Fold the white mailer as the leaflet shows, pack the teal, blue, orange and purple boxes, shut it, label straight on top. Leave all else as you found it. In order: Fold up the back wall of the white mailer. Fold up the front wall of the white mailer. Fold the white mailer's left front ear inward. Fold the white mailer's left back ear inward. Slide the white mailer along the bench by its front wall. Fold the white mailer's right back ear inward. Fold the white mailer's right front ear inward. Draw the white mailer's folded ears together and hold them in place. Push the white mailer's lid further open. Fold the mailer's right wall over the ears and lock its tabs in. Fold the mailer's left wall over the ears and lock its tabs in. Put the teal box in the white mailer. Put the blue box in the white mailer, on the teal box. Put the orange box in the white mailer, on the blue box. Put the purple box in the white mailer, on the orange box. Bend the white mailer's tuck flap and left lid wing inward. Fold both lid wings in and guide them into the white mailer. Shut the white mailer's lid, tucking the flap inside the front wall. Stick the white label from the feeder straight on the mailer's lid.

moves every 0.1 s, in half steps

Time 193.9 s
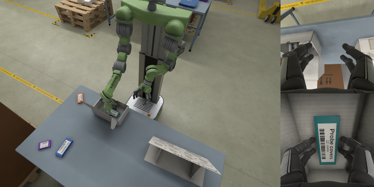C553 R442786412501600500545500589066t518460646i518542647m482540646r482458647e460726487 L504745415471588462579500439080t519548647i518452647m482452647r482548647e565724495

R502496502r500501500 L499494494
R502472504500500502500 L490470459491496505500e473512469
R502444504i500499500r500502500 L481444420485492511500e457516444
R502424502 L479432402481490512500
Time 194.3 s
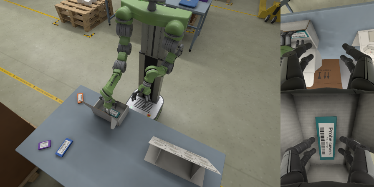C553 R442781413500600500545501589065t518460646i518541647m482540646r482458647e460725488 L502739406468584456581500441080t519548647i518452647m482452647r482548647e560726488

R498414502500502500500t500497500i500502500m500503500r500498499 L477430400481488512500
R485416507502508500500t500491500i500508500m500509500r500492499 L483428400481488512500
R469422513502514500500t500487500i500512500m500513500r500488500 L491428401479488512500
R442444525500528500500m500510500 L505430402479486512500
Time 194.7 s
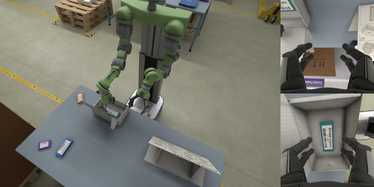C553 R439763414499600500550501586079t518452646i518547647m482547646r482453646e459717487 L498724383465574443586500448080t519548647i518452647m482452647r482548647e551723473

R417466535500540498500 L522432406481482510500
R397484547502548498500 L542436409481480508500
R389494554502554500500 L558440413483478507500
R388498564502556502500 L574444416485478507500
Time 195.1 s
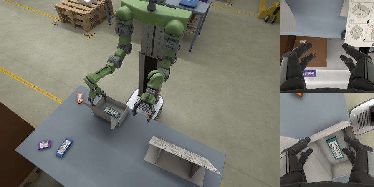C553 R415759425500600500580500559089t518447646i518552647m482552646r482447647e451714491 L508709360471564429593501462080t519548647i518452647m482452647r482548647e548719461

R393498569500556502500 L583448421486476505500
R399500575500558500500 L595456430488476503500
R402500582500558500500 L602462437490476501500
R406498588502556502500 L609470444492474501500
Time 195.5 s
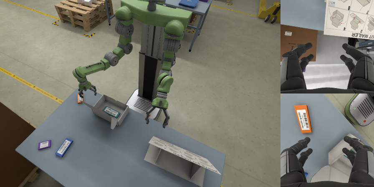C553 R395759439501600500597500525090t518447646i518552647m482552646r482447647e443713498 L526701346481558421597500476080t519548647i518452647m482452647r482548647e551715452

R411498592502556502500 L615478452494474501500
R417498597500558502500 L620484463496474500500
R423500600500558500500e475502536 L623492471498474500500
R430500606502556500500e475502536 L626500479502474500500
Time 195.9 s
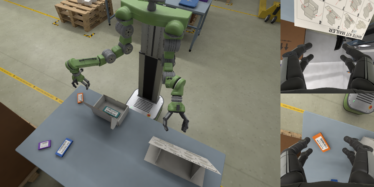C553 R377759460500600499598500481090t518447646i518552647m482552646r482447647e437713506 L551697336495556417600501495080t519548647i518452647m482452647r482548647e557713446

R436500611502556500500e479502538 L625506489504474498500
R442498613502558502500 L627510497506474499500
R449500616502558502500 L626518505508474501500
R455498620502558500500 L625524515510474501500e535502493
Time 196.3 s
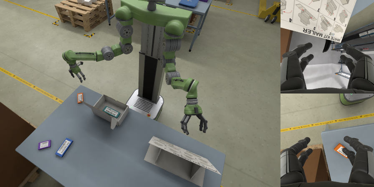C553 R362760487500600500578500437090t518447646i518552647m482552646r482447647e433713515 L582700335512561422599501515080t519548647i518452647m482452647r482548647e565710444

R463498623502558500500 L620532525512476501500
R471498624502558502500 L616534532514476503500
R477500624502558502500 L611540540516476503500
R485500627500558500500 L608546548518476504500
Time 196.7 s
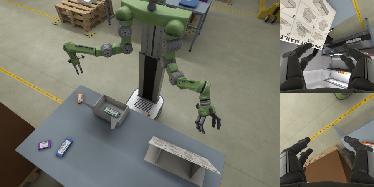C553 R357760511500600500548500412090t518447646i518552647m482552646r482447647e431712525 L605708341522568430595501530080t519548647i518452647m482452647r482548647e572711444

R493500628500558500500 L603550555518478506500
R501500629502558500500 L595552561519478508500
R507500627502558500500 L588556568521478510500
R510498613502552500500 L582558574521478510500
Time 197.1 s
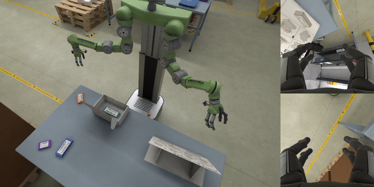C553 R356760542500600499501499400090t518447646i518552647m482552646r482447647e431710534 L628721357528580447588501547080t519548647i518452647m482452647r482548647e579711447

R514500596502544500500 L575562579523478512500
R510500567502532500500 L567564584523478514500
R506498541502520500500 L556566587525480516500
R504498518 L544568592526482518500
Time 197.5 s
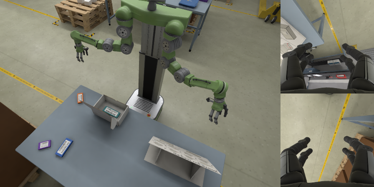C553 R358760554500600500480500402090t518447646i518552647m482552646r482447647e432710539 L641734373525590463581501559080t519548647i518452647m482452647r482548647e584711452

L532570595528482521500
R500500502 L518572596528482523500
L505574597530484527500
L497574598530486529500
